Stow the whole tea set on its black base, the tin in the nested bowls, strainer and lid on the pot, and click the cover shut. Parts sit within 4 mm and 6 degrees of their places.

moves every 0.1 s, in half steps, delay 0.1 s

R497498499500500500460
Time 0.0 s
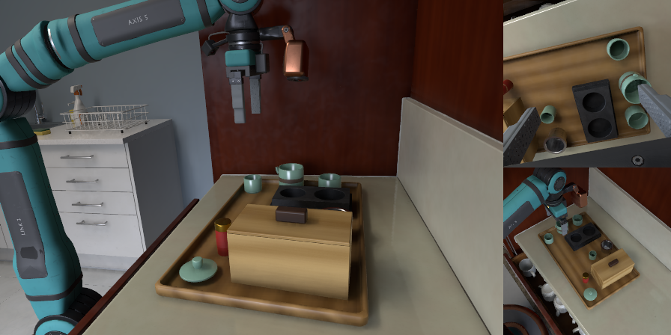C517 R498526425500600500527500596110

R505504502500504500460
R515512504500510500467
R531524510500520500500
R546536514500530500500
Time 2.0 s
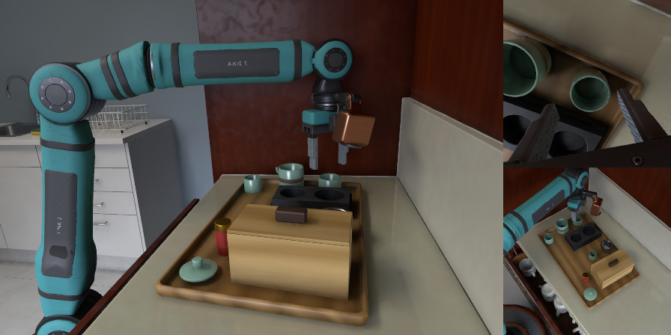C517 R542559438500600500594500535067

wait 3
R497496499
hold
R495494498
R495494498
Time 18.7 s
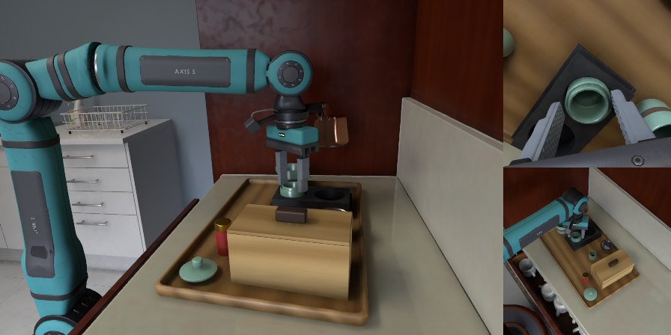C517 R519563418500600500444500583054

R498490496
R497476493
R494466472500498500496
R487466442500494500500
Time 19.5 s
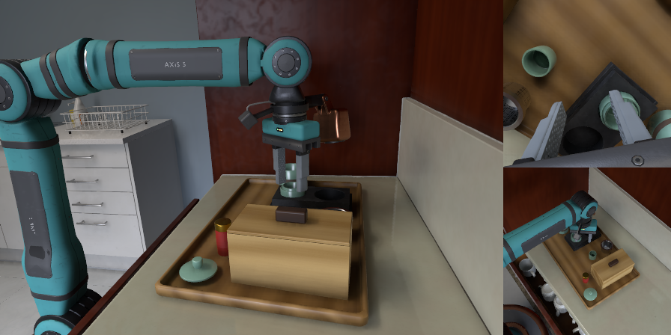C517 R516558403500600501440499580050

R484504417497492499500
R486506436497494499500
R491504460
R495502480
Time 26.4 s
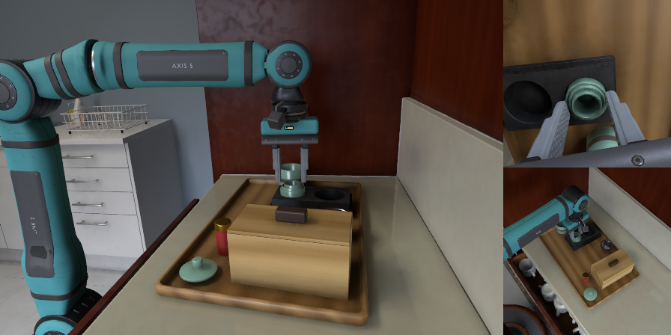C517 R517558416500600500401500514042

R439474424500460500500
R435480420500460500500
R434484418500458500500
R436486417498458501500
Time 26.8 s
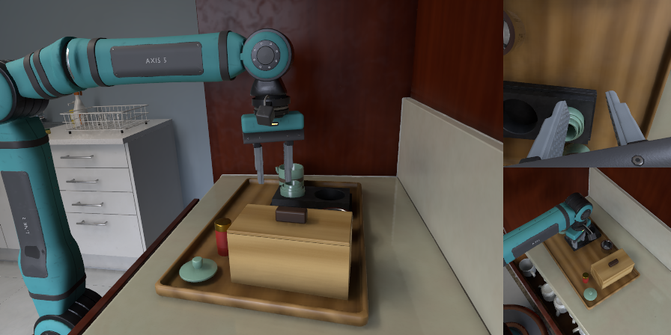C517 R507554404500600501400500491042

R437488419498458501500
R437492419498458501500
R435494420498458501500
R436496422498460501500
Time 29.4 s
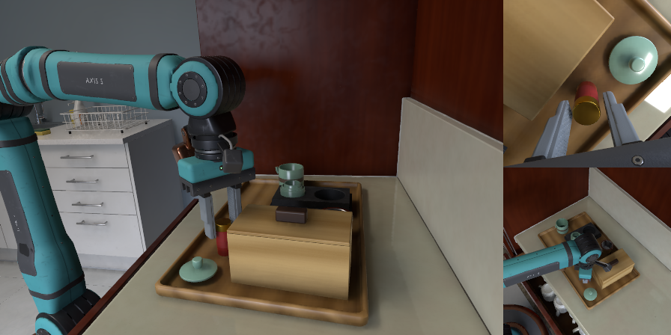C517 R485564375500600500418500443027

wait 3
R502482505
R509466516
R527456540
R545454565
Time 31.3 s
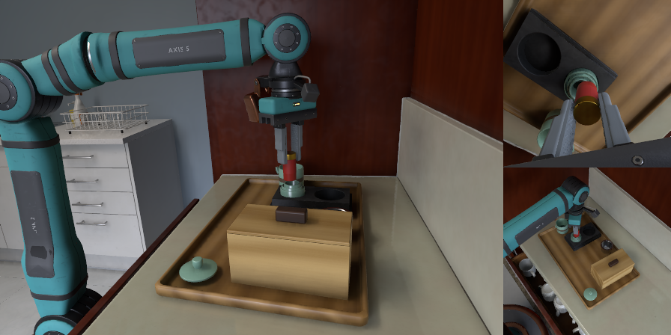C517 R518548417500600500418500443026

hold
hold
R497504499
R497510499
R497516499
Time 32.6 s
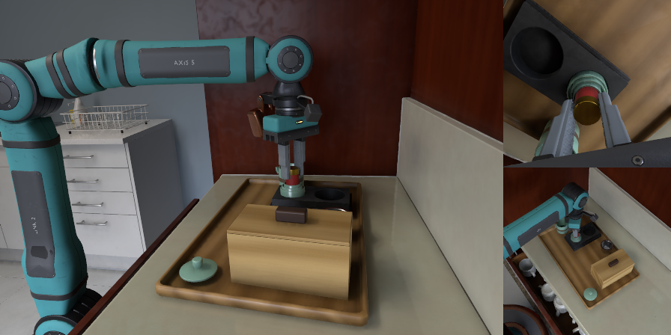C517 R519558419500600500418500443026

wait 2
R498498501
hold
R498498501500500500511
hold
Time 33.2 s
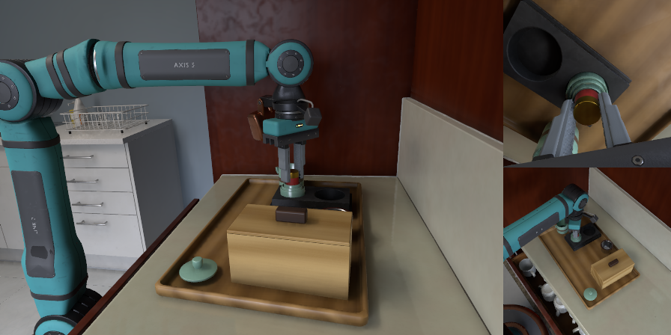C517 R519559419500600500418500443026

hold
hold
R497494499
R498478501
R498458505500498500538
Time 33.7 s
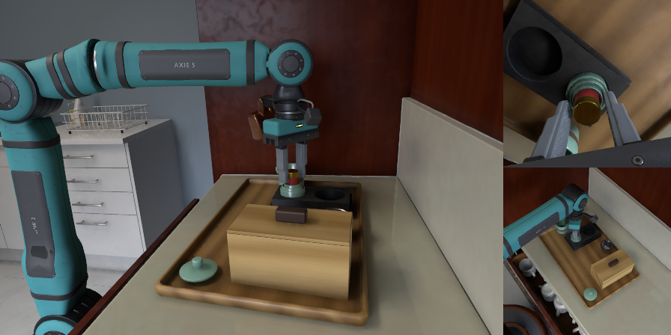C517 R519559419500600500418500443037

R499440522500488500500
R500434539500476500500
R502452558500464500500
R502478567500458500500
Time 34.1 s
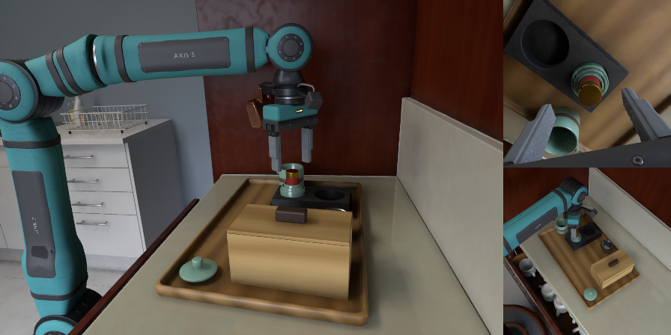C517 R519551421500600500421500439075

R502504572500456500500
R503518573500456500500
R503524569500460500500
R501526561500464500500
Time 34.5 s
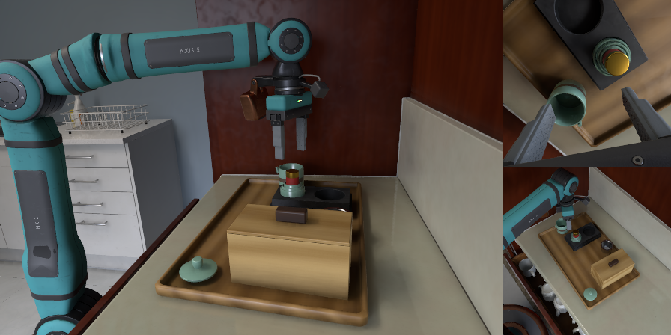C517 R520549433500600500439500421075

R502522548502472499500
R500516533502478499500
R499508518
hold
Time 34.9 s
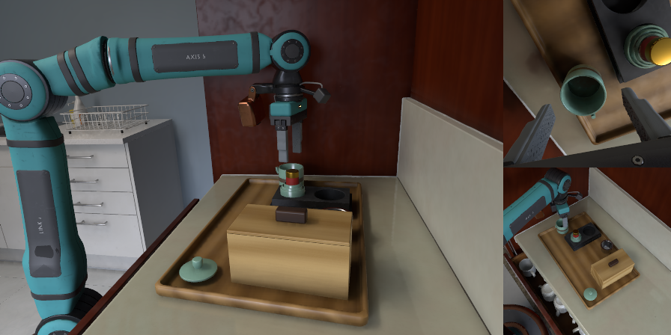C517 R521553442500600500455500411075

hold
hold
R497514499
R498530501
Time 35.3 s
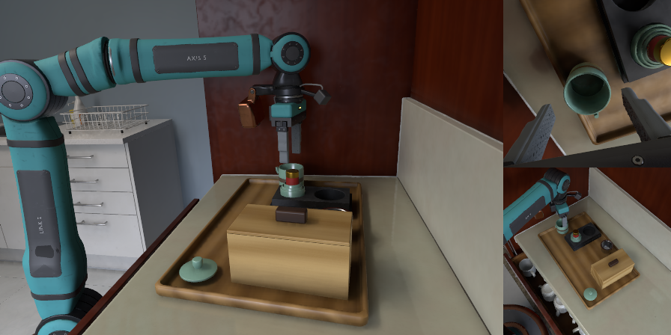C517 R521554443500600500457500410075

R498544501
R498546501
R497536499
R497524499
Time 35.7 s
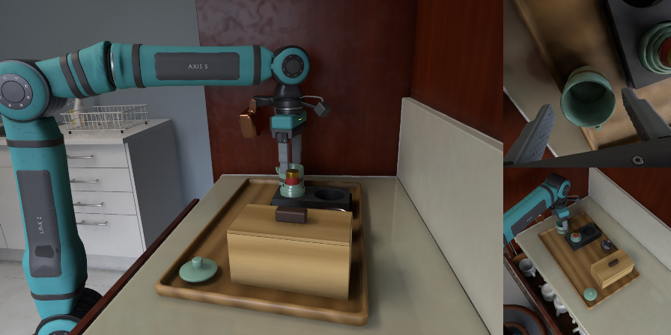C517 R521561444500600500457500410075

hold
hold
hold
R497498499500500500477
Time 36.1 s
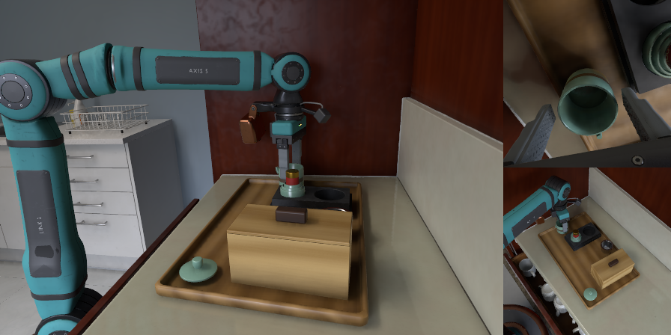C517 R521564444500600500457500410075

hold
hold
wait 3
R500478496500504500500
R504458489500512500500
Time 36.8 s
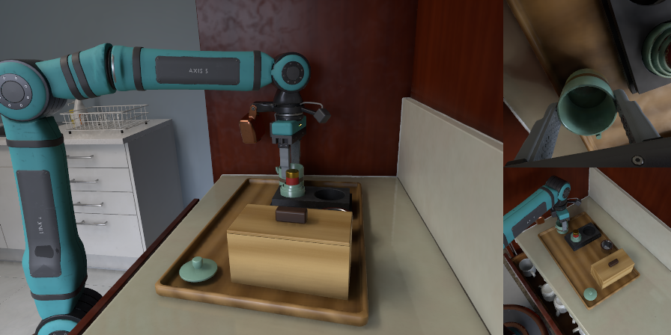C517 R521564444500600500457500410059

R511438475500534500500
R519430460499556498500
R525438449499574498500
R529448443499580498500
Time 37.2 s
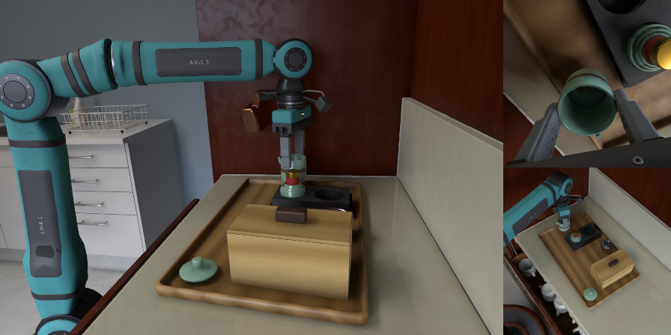C517 R523556440500600500443500418059

R529464443500582500500
R529474443500582500500
R529484443500584500500
R529490443500584500500
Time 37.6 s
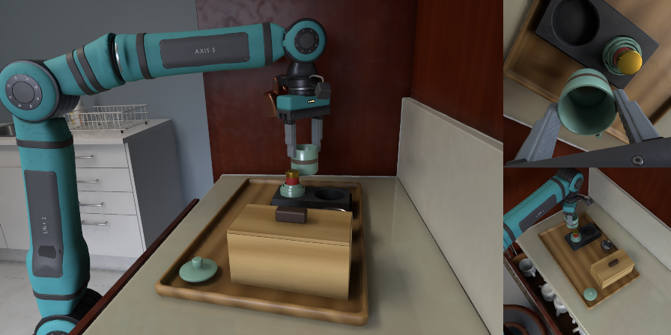C517 R528549431500600500411500454059

R528498441499584498500
R529508443499582498500
R526516446499576498500
R522520452499568498500
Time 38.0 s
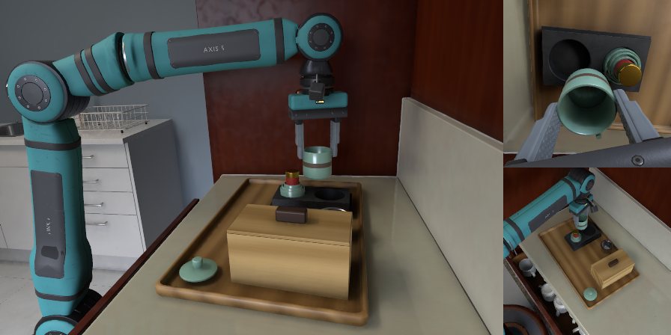C517 R533549421500600500400500503059

R518522463500552500500
R512518473500538500500
R507510486500522500500
hold
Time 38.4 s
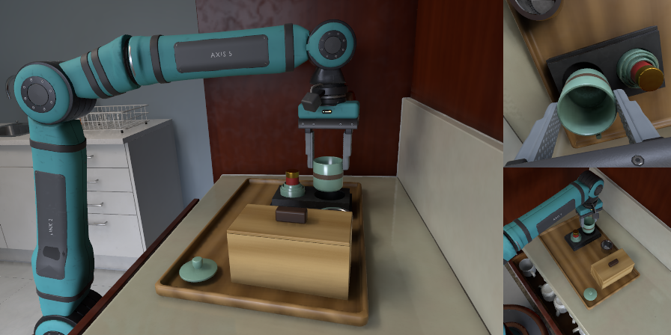C517 R537553414500600500407500536059

hold
hold
R497504499
R497510499
R497516499
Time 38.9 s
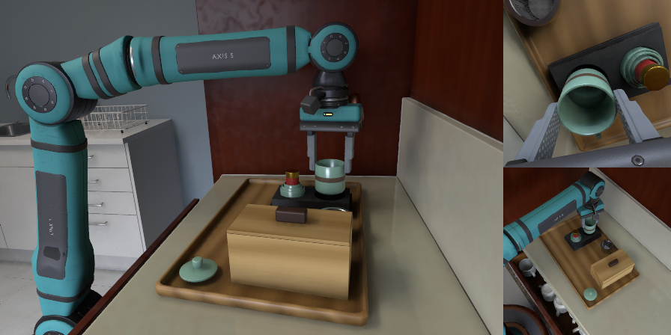C517 R537553413500600500409500541059

R498518501
R498520501
R498522501
R497522499
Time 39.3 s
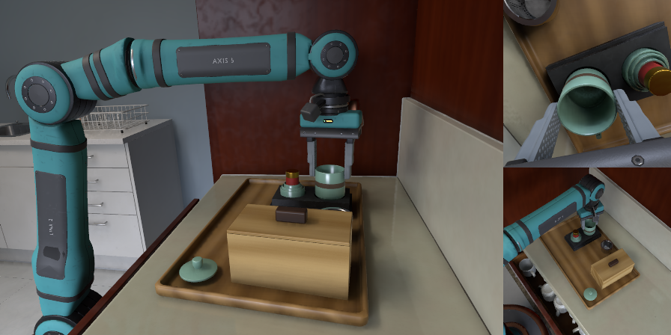C517 R537557413500600500409500541059

R497522499
R497518499
R497510499
hold
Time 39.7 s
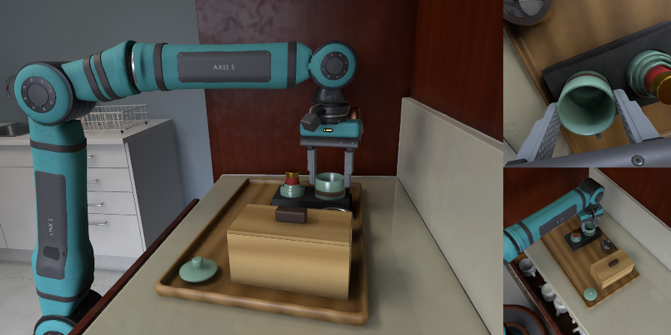C517 R537561413500600500409500541059

R497498499
hold
hold
R498500501500500500511
hold
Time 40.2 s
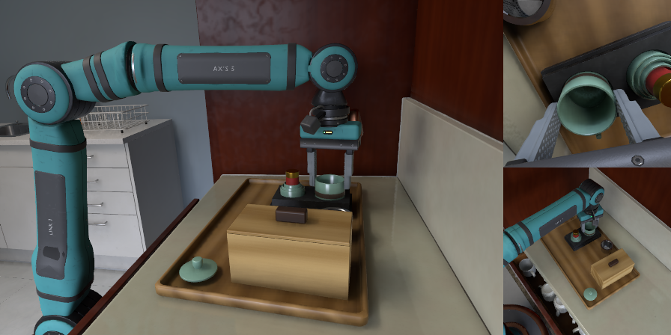C517 R537562413500600500409500541059

hold
hold
R497486499
R497470497
R495454478500500500505
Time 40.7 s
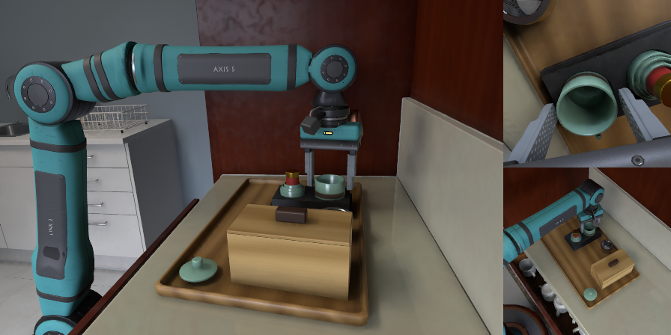C517 R537562413500600500409500541070

R489448448
R485458414
R482480392
R481500386
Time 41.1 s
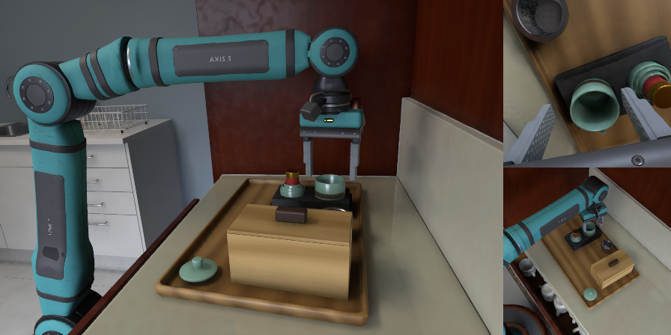C517 R536554406500600500409500541075

R482514392
R485514410
R489512432
R492508458
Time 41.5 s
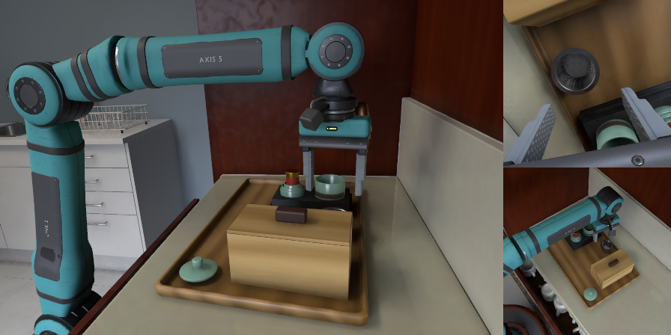C517 R533556388500600501409500541075

R495504478
hold
hold
hold
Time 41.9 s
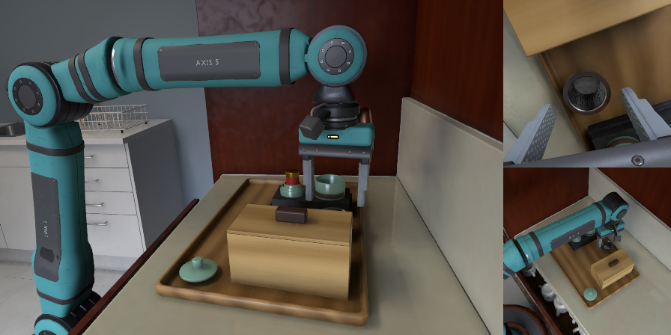C517 R533557382500600500409500541075

R498510501
R498524501
R498536501
R498536501
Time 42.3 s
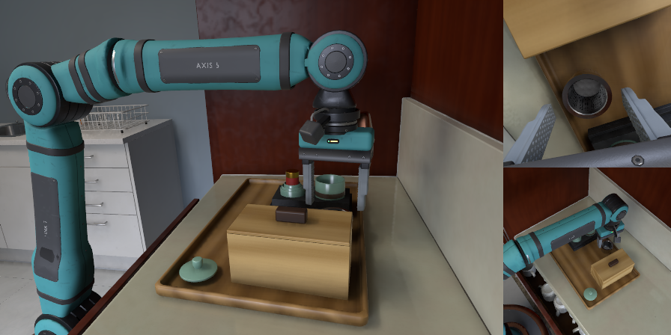C517 R533559382500600500409500541075

R498528501
R498518501
hold
hold
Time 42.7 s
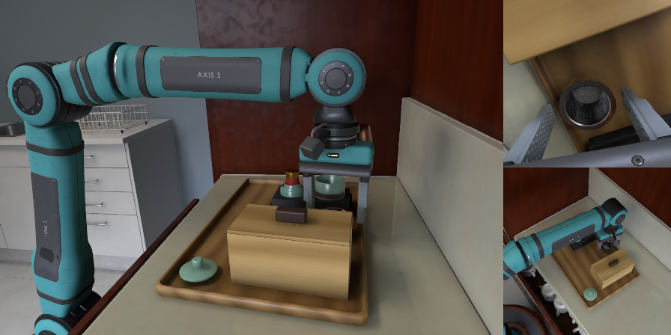C517 R533564382500600500409500541075

hold
R498498501499500498479
hold
hold
R497496499500500500500
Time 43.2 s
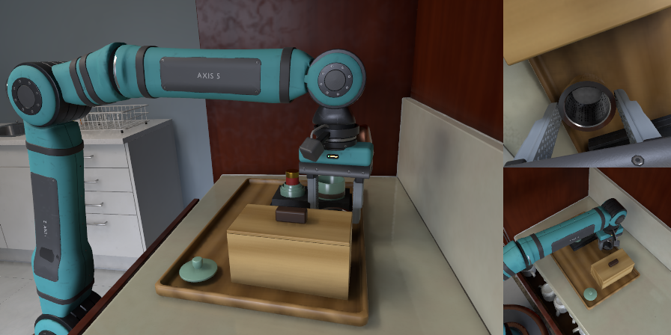C517 R533565382500600500409500541059

hold
hold
R498498501
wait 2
R499476503
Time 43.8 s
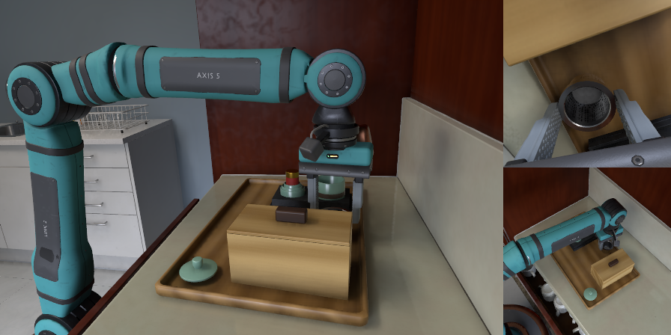C517 R533565382500600500409500541059

R500454509
R503422530
R504406553
R510410585
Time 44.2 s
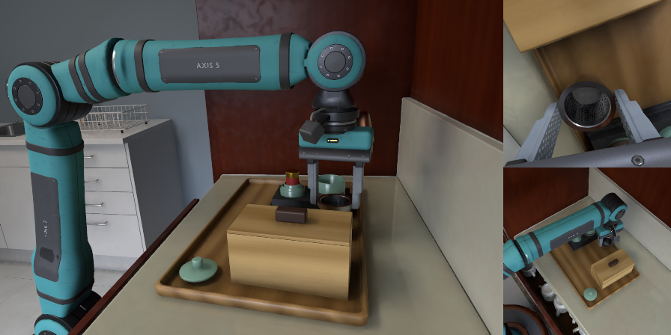C517 R533557385500600500409500541059

R511426607
R514454617
R513476611
R510492590
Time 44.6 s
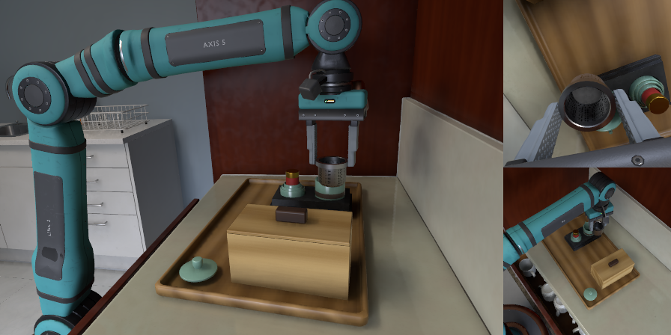C517 R535545402500600499409500541059

R507502565
R503502536
hold
hold
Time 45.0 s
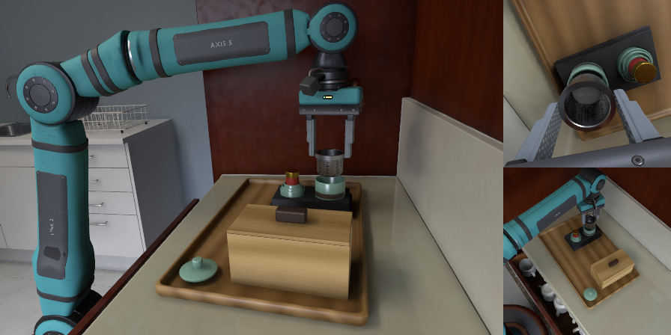C517 R537545413500600500409500541059

R497498499
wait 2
R497504499
R498510501
R498516501
